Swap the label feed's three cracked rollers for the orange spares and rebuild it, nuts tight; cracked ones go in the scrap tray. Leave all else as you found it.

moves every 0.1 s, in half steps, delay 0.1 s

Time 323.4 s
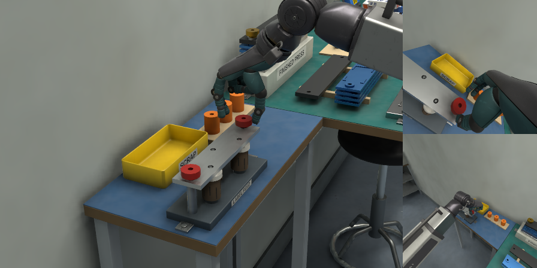C526 R511614506499600500413500549049t514513622i524577623m506577623r491532578l482532570e558571485

R460500506t498504499
R463498485
R478498469t504503500
R497500460t508501501
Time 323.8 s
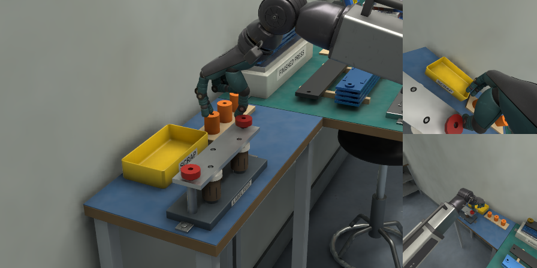C526 R503613504500600500412500548040t506522620i524577623m506577623r491532578l482532570e552570484

R518500463t510496502
R535502474t510489503
R544504495t506484503
R544504520t500482503
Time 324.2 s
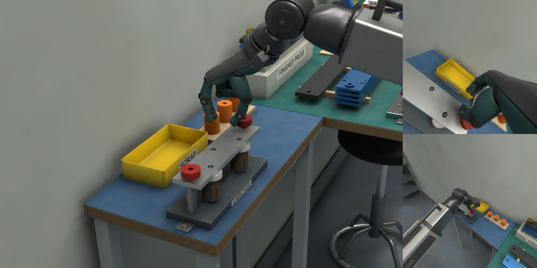C526 R508613498499600500413500548038t523524621i524577623m506577623r491532578l482532570e557570479

R528502537t495486501
R509502546t491493500
R485502540t492500499
R467500526t494503499
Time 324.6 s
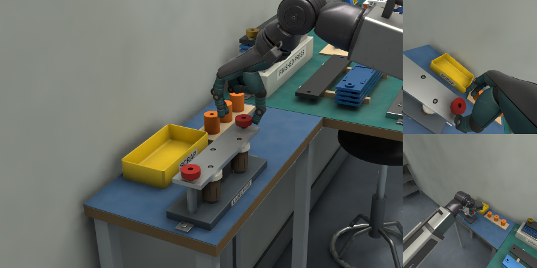C526 R511614506499600500413500549053t516510622i524577623m506577623r491532578l482532570e558571485

R461500505t498505500
R463500485t501507500
R478500469t503506500
R495500459t509505500
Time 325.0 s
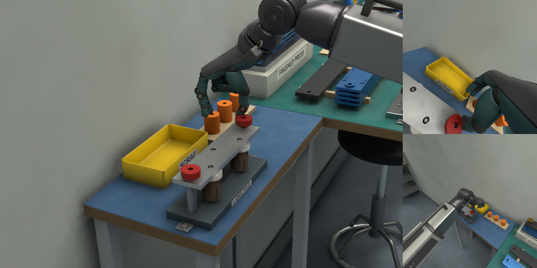C526 R503614504500600500412500548042t507520621i524577623m506577623r491532578l482532570e552570484

R518500460t510499500
R535502474t509493501
R546502497t504488502
R545502514t499487502
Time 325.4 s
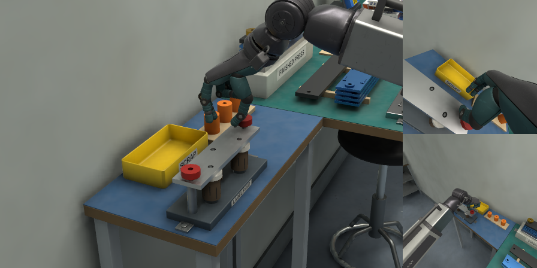C526 R509613498499600500413500548040t523522620i524577623m506577623r491532578l482532570e557570479

R538500512t495491501
R527500500t494498500
R514500495t496502501
Rt497504501
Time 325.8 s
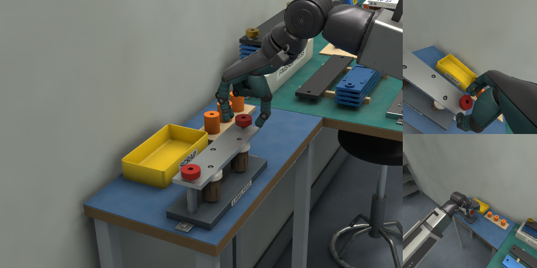C526 R514613499499600500413499549048t517514622i524577623m506577623r491532578l482532570e563571479

hold
hold
hold
Ri500498500m500497500
Rt500504500i500495500m500494500
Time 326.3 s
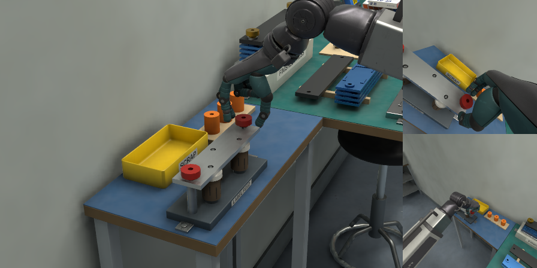C526 R515613499499600500413500549043t515517622i524576623m506576623r491532578l482532570e563571479

Rt500507500i500492500
Rt500510500i500495500m500494500
Rt500505500i500495500m500494500
Rt500505500i500496500
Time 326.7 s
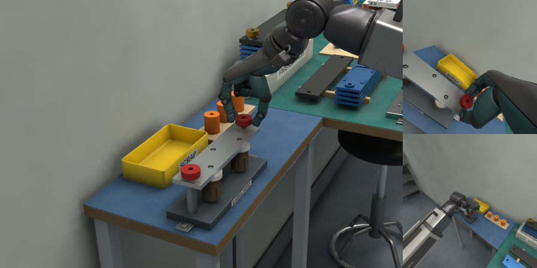C526 R515613499499600500413500549029t515525623i524569623m506569623r491532578l482532570e563571479

Rt500504498i500498500m500498499
Rt501515495i499494499m500494497r500499497l501500498
R500500503500498500500t502524491i498489497m500489495r500499496l502499496
R500498503500486500500t503524491i498488497r500499496
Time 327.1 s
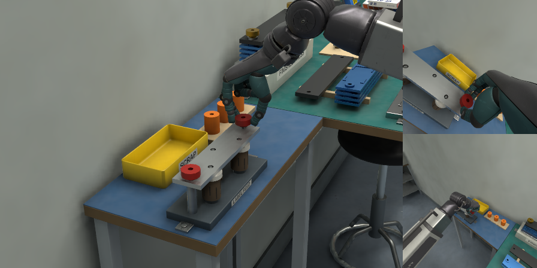C526 R515613499499600500412500548023t515528621i523567623m506565622r491531576l482532568e563571479

R500496503500472500500t503524490i498487497m499489496r500499496l502500496
R500494503500464500500t503526489i498485496m499488495r500499496l502500496
R501492504500466500500t503525490m499488496r500499496l501499496
R500484503500480500500t502523491i499485496r500499496l501499496
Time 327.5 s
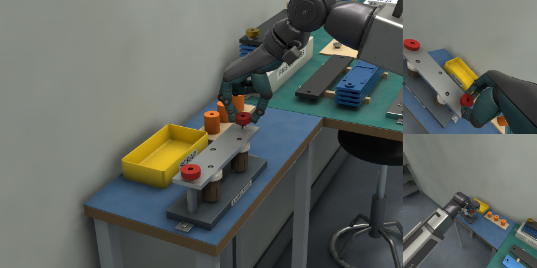C526 R515612499500600500403500524022t515529621i523567623m505565622r492530572l484531562e564570484

R503480506t502522492i499486497m500490496r500499496l500499496
R512486519499502499500t502519493i499489498m500491497r500499496
R521496535499506499500t501516495i499491498m500493498r500499496l500500498
R531510556499510501500t501513496i499492498m500494498r500500496l500501499
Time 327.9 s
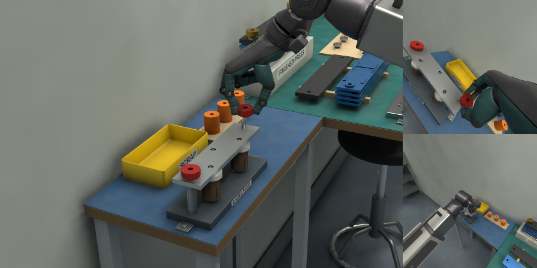C526 R517609502500600500403500525022t515529621i524567623m506565623r492528568l483530558e565567488

R540522572500512500500t501510497i499494498m500496498r500500496l500501499
R545532578500514500500t501509498i499495499
R546536579500514500500t501511497i499493499r500500497
R548538581500514500500t501517494i499490498m500492497r500501498
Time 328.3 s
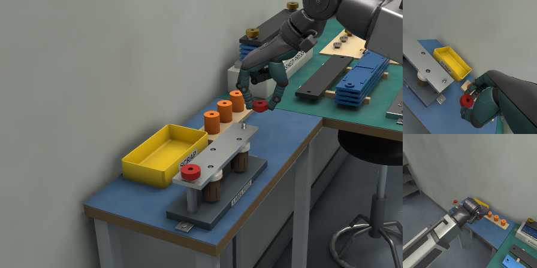C526 R526616519500600499406500534023t515528622i524567623m506565622r492528565l483531557e573572499

R546538579501514499500t502521493i498488497m500491497
R544538576501514499500t502520493
R542540575501514499500
R539542567500512500500t502518494
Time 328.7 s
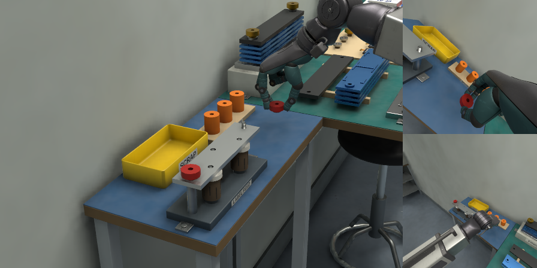C526 R536624536500600499410500544022t515529622i523567623m506565622r492529564l483531557e580579510

R534540556500510500500i499489498r500500498
R522534537501506499500
R510524518m500492498
R504516507t502516495i499490498m500493498
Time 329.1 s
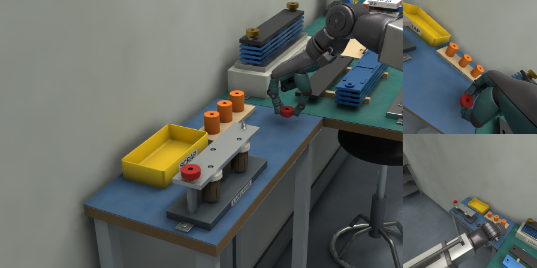C526 R541632544500600500412500548022t515528622i524567623m506565623r492529564l483531557e584586516

R500508503t501514496i499492498m500494498
R499504501t501512497i499493498m500495498
R501502501500502500500t501510498i499494499m500496499
R501500501t501509498m500497499
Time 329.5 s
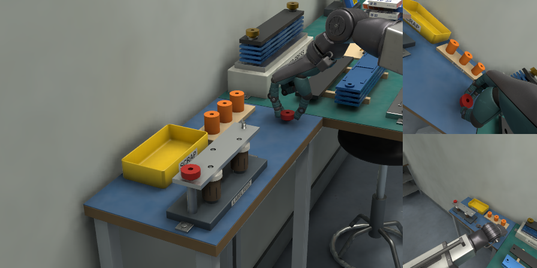C526 R541633544500600500413500549023t515528622i524567623m506565623r492529564l483531557e584587516

Rt501510497
Rt501508498i499495499m500497499
Rt501506498i499496499m500498499r499500500l501500502
Rt501504499i499497499m500499499
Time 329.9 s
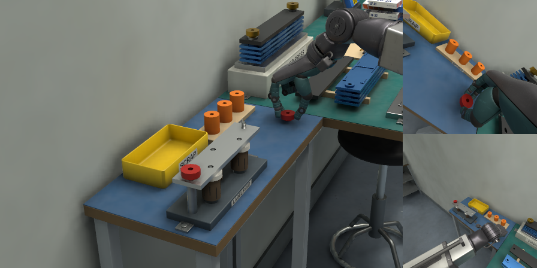C526 R541633544500600500413500549024t515527622i524567623m506566623r492529564l483531557e584587516

R501508501t500501500i500499500m500499500r500501500l500500501
R503514503t499500500i501500500m500500501r500500499l500500499
Rt499500500i500501500m500501500
Rt500500499i500501500
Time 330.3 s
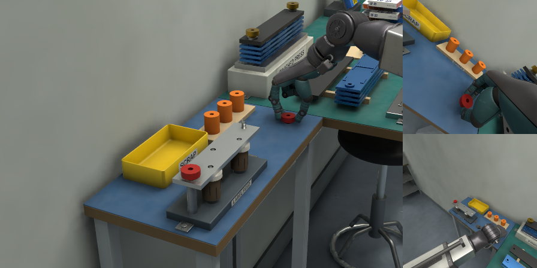C526 R542635545500600500413500549026t515526622i524568623m506566623r492529564l482531556e584588516

Rt500499500i500501500m500502500
R500498500t500497500i500503500m500503500
R500480500t500494500i500506500m500507500r500500503l500500502
R497460500t500492500i500508500m500509500r500501506l500500508
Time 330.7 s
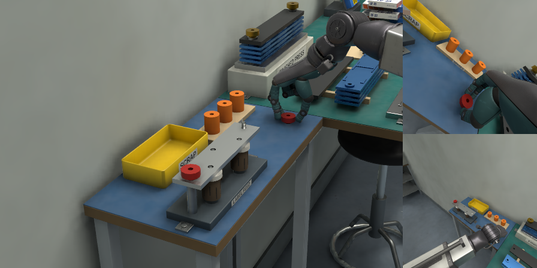C526 R542633544500600500413500549033t514523622i524572623m506570623r492529565l482531557e584586516

R492446491t501495500i500505500l500500506
R486444478l500501509
R473456455r499500506l500501505
R460470434l500502505
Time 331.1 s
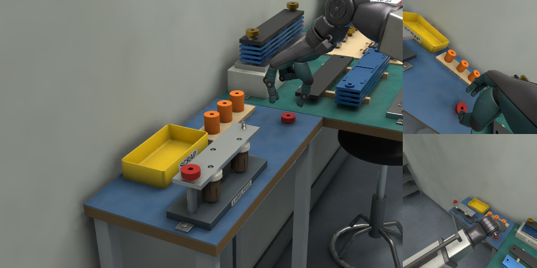C526 R537621537500600500413500549044t515518622i524577623m506577623r492530574l482531566e581577511

R454478421r499500504l500501502
R451480415r500501502l500501502
R450482414r500501502l500501502
R448482415r500501502
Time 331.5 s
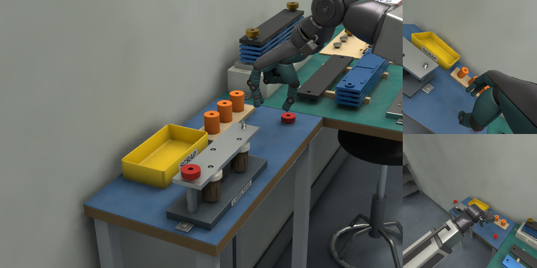C526 R526617517500600500413500549044t515518622i524577623m506577623r491531577l481533569e573574496

R448482415
R448480415l501500502
R450480414
R451482415499498501500
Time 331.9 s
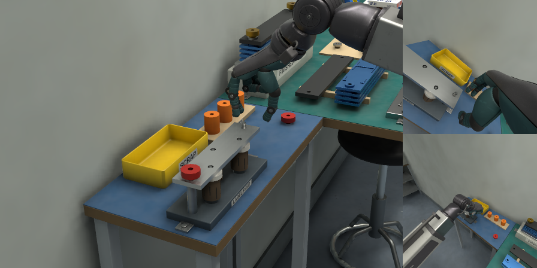C526 R515612498500600500413500549044t515518622i524577623m506577623r491531579l482533570e563570480

R450482416
R448480415
R450480416
R451482415
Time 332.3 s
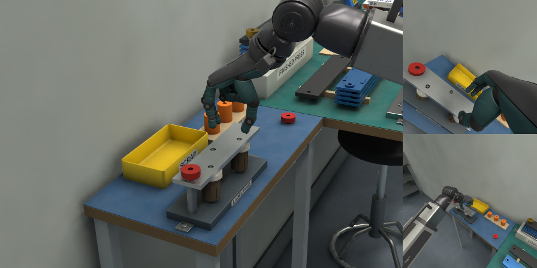C526 R505609480500600500413500549044t515518622i524577623m506577623r491531579l482533571e554566464

R451482415
R451482418
R457488428
R464498438
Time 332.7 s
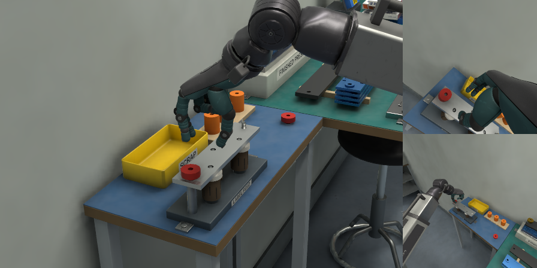C526 R494605462500600500413500549044t515518622i524577623m506577623r491531579l482533571e544563449

R475514460
R487524482
R495520494
R500512500
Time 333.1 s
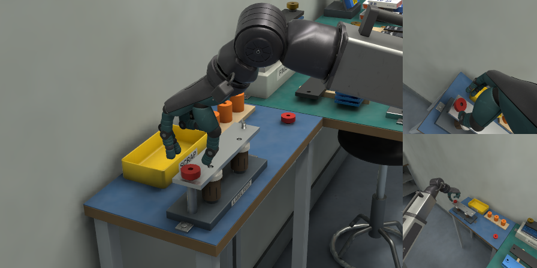C526 R490609456500600500413500549044t515518622i524577623m506577623r491531579l482533571e541566444

R503506503
R501502504
hold
R500500503
hold
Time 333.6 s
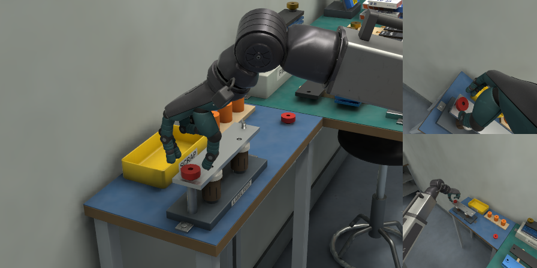C526 R491610456500600500413500549044t515518622i524577623m506577623r491531579l482533571e541567444

hold
R500508503500516500500
R501518501500530500500
R500522500500536500500
R499522501500538500500
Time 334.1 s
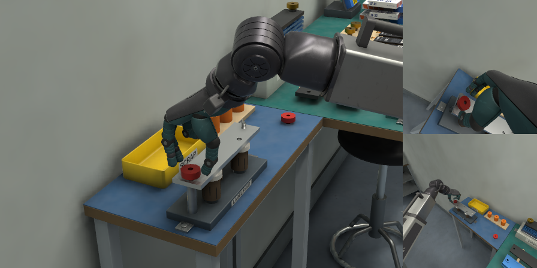C526 R491613456499600500423500564044t515518622i524577623m506577623r491531579l482533571e539570440

R500514503501552499500
R501504501501568499500
R500500500500574500500
R499500501499574499500
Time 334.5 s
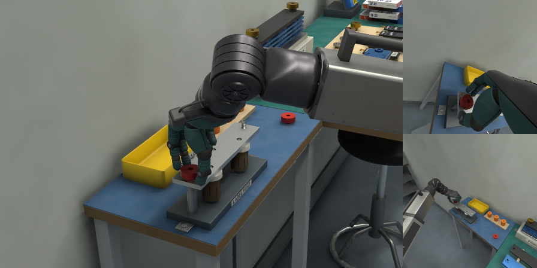C526 R491615456499600500462500592044t515518622i524577623m506577623r491531579l482533571e529571432

R498500504499574499500
R500498503500570500500
R501498501501544499500
hold
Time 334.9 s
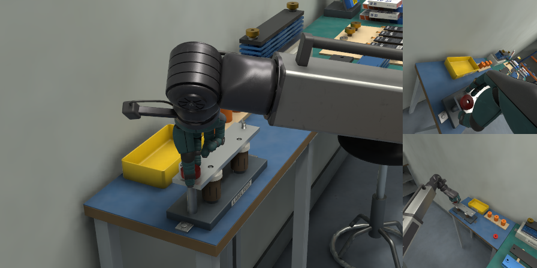C526 R491615456499600501509499600044t515518622i524577623m506577623r491531579l482533571e517570429

R500500503
hold
Rt500502500i500497500m500498500
Rt500505500i500494500m500494500
Rt500509500m500491500
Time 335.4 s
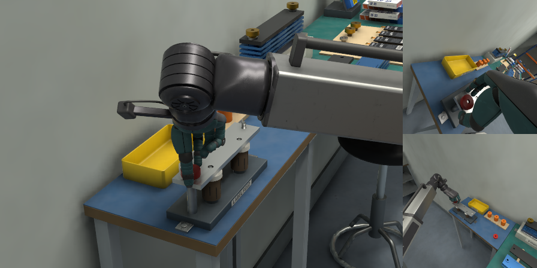C526 R491615456500600501509499600041t515519622i524575623m506576623r491531579l482533571e516571429

Rt500505500i500494500m500494500
Rt500504500i500494500m500495500
Rt500500499i499499500m500499500r500500499
Rt501512497i499494499m500493498r500500497l500500499
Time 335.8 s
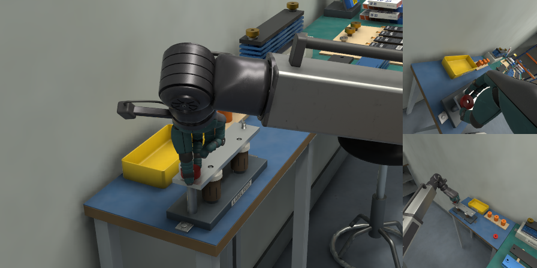C526 R491615456500600501508499600028t515525622i524568623m506568623r491531579l482533571e516571429

Rt502524491i498488497m500488495r500499496l501499496
R500498503500494500500t503533485i498483495m499483492r500499496
R500498503499458499500t503531487i498485496m499484494r500499496l502499496
R500498503497420500500t503530488r500499496l502500496
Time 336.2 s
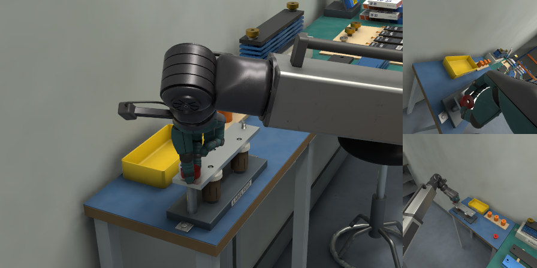C526 R490615456501600500495500600022t516528621i524565622m505566622r491530575l483531566e520571430

R503498503499404501500t502528488m501485494r500499496l501500496
R503498503501400501500t501524490i498489497m501488495r500499496l501499496
R501498504500398500500t500518494i499492498m501491497r500499496l500499496
R500498503499406501500t498514496i499494499m500493498r500499496l500500496
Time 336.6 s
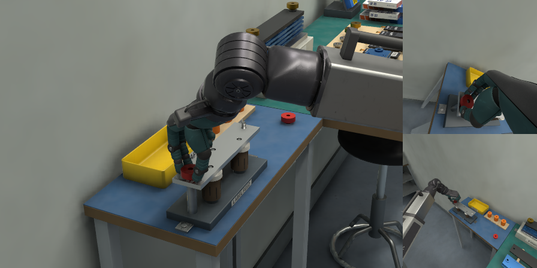C526 R491615456501600500428501569023t517528622i524566623m506566623r492529570l484531561e537571439

R501498504500444503500t498511497i499495499m500494498r500499496
R501498504500480503500t497509497i499496499m500495498r500500496l500500498
Rt497507498i499497500m500496499r500500496
Rt497506498l501500500
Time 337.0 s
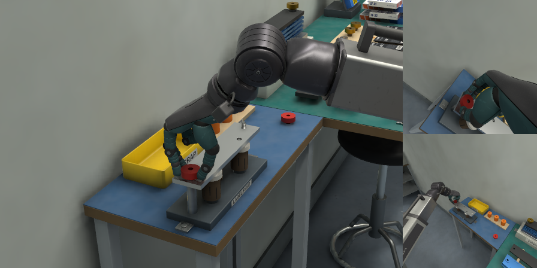C526 R491615456500600500412500548024t517527622i524567623m506566623r492528566l483531557e541571444

Rt498506498i500497499r500500499
Rt499502499i500499499m500499499r500500501l500500501
Rt501500500i500500499m500500499
Rt500499500i500501500m500501500
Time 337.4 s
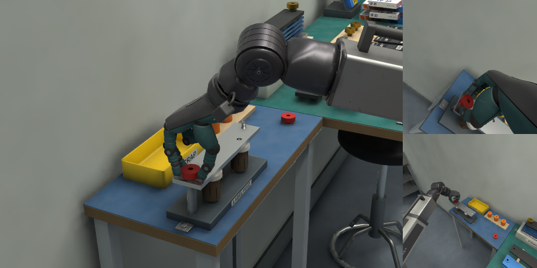C526 R491615456500600500412500548026t517526622i524567623m506567623r492528567l483531557e541571444

R500500503m500501500
R491500508t499499500i500501500m500501500
R484500515t499497500i500503500m500503500
R487502528t499495499i500507500m500507500r500500503l500500502
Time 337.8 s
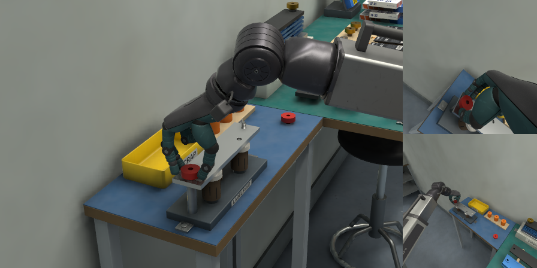C526 R489615457500600500412500548035t518519623i524569623m506569623r492528567l483531558e539571445

R491502541t498497499i500508500m500508500r500502505l500499505
R479500540t496502499r500501505l500501508
R464500529r499502507l500501507
R459500505t500505499r499501503l499502507
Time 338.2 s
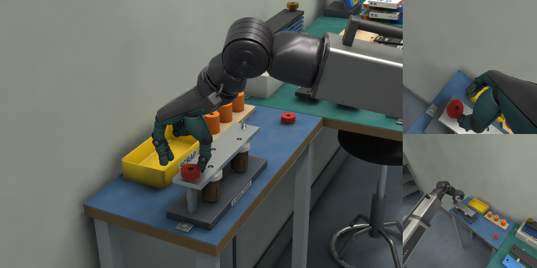C526 R485615464500600500412500548047t512514622i524577623m506577623r492530574l483531565e535571451

R463500485t502505499r500501503l499501506
R476500467t505504499r500501502l500501503
R495500459t507502500r500501502l500501502
R518502463t507497501
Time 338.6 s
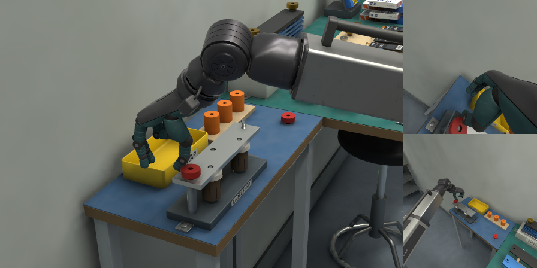C526 R479614459500600500412500548036t512526619i524577623m506577623r491531578l482532570e530570447

R535502474t506492502l500500501
R544502495t503487503
R543502518t498486503
R525502537t494488502
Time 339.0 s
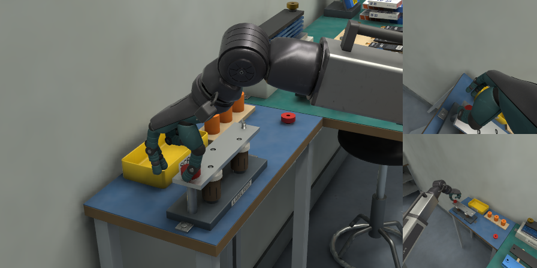C526 R488614457500600500413500549047t523515622i524577623m506577623r491532578l481532570e538571445

R506500546t491494501
R485500540t490500500
R467502529t492504499
R459500505t496506499
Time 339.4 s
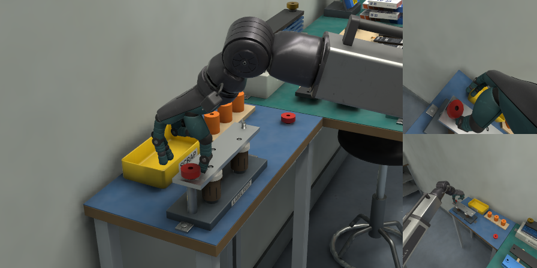C526 R485614464500600500412500548051t512511623i524577623m506577623r491532578l481532570e535571451

R463500485t500506499
R479500468t504506499
R495500459t509504500
R516500461t511498501
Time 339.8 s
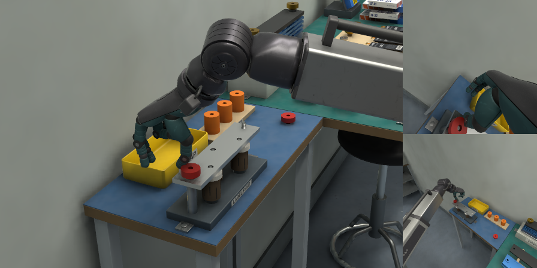C526 R479614459500600500412500548035t507527619i524577623m506577623r491532578l481532570e530570447

R537502472t511491503
R546504497t506486503
R543502518t500484503
R526502536t495487502
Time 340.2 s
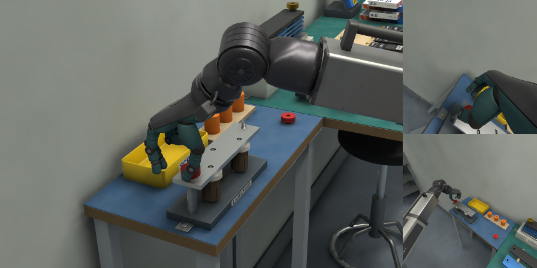C526 R487614456500600500412500548044t524518622i524577623m506577623r491532578l481532570e537571445

R509500546t492493501
R485500540t491499500
R467500529t492504499
R458500508t495507499
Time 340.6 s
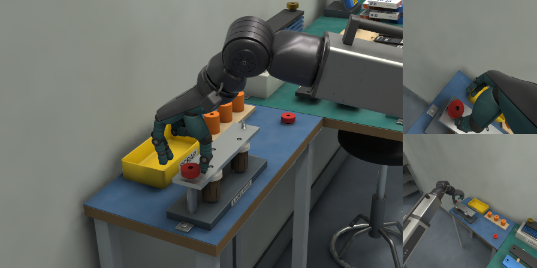C526 R485614464500600500412500548053t512509623i524577623m506577623r491532578l481532570e535570451

R461500486t500508499
R478500469t504507499
R497500457t510505500
R518502460t512499501
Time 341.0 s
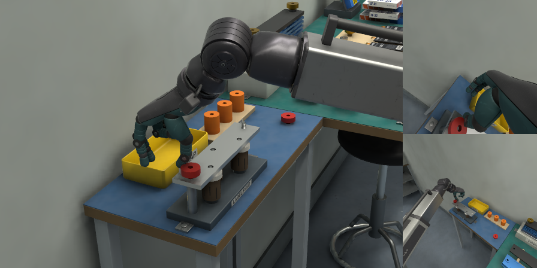C526 R479614459500600500412500548035t508527619i524577623m506577623r491532578l481532570e530570447

R535502474t511491502
R546502497t506486503
R543502518t500485502
R526502536t495487502
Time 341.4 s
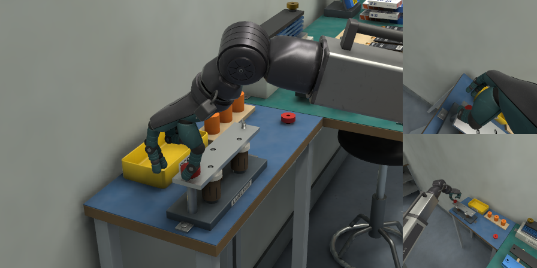C526 R487614456500600500412500548043t525518622i524577623m506577623r491532578l481532570e537570445

R507500547t492492501
R485500540t491499500
R467500529t491504499
R460500506t495507499
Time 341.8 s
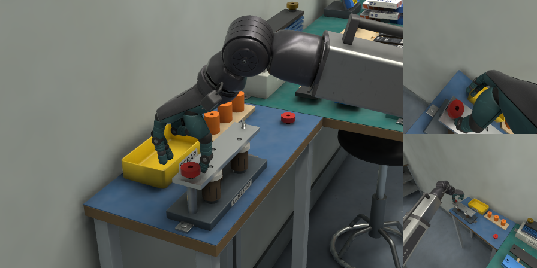C526 R485614464500600500412500548053t512509623i524577623m506577623r491532578l481532570e535570451

R462500488t500508499
R477500489t504507499
R492500494t509505500
R500502497t509502500
